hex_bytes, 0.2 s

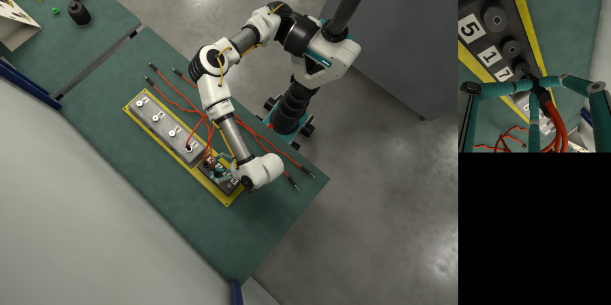R -60 1015 189, -62 77 13, -77 -63 7, 12, tips 0 -10 198, 13 6 198, -11 6 198. Camera 1141, 0 97 25, 100 0 0

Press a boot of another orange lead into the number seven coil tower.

8077C1856800800800E66800800800800800800800800800
